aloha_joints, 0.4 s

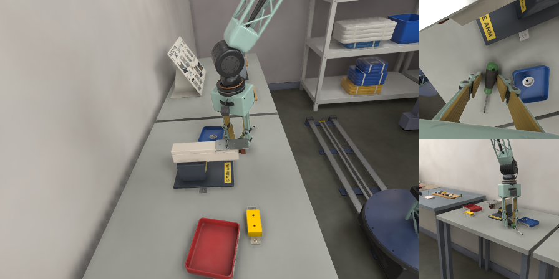R joints -1 55 90 -12 40 -50, 868 -21 27, -7 -13 -99, 87 -49 0, 50. Torso joints 156. Camera 882 706 570, 11 -80 -58, -99 -6 -11
[-0.026, 0.956, 1.578, -0.202, 0.691, -0.873, 0.28, 0.156]

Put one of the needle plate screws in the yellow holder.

[-0.026, 0.949, 1.580, -0.200, 0.696, -0.876, 0.29, 0.156]
